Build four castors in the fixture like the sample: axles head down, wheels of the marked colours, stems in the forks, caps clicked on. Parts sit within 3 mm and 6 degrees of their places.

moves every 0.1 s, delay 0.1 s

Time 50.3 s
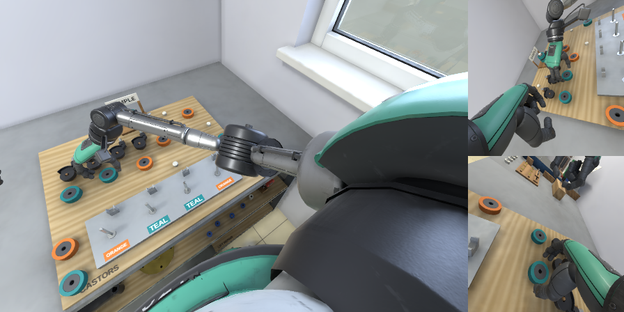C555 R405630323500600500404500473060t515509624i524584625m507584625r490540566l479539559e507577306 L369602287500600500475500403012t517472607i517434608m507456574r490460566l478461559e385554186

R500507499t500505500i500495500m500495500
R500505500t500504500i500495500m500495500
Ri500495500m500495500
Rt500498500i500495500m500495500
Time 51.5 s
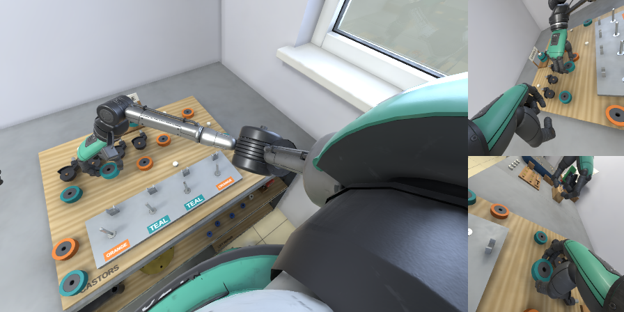C555 R414622321499600501404499473042t515518624i524576625m506575625r490540562l480539556e518582310 L369602287500600500475500403012t517472607i517434608m507456574r490460566l478461559e385554186

R554485490499499499500t501517497r500500497l500500498
R555489489
R556491489r500501497l500501498
R556494489
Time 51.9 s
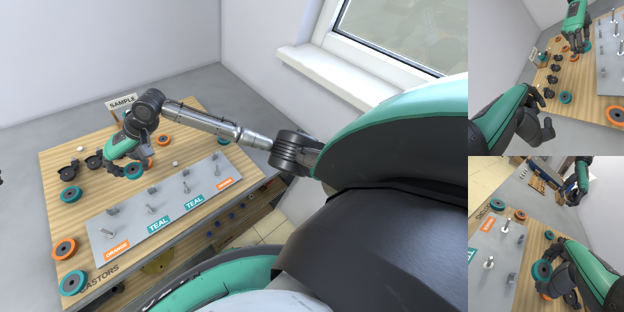C555 R436615316499600501404499473042t515518624i524575625m507575625r490540559l479540553e540586312 L369602287500600500475500403012t517472607i517434608m507456574r490460566l478461559e385554186

R556496489
R553498490r499501499l500501499
R547500491
R533502493
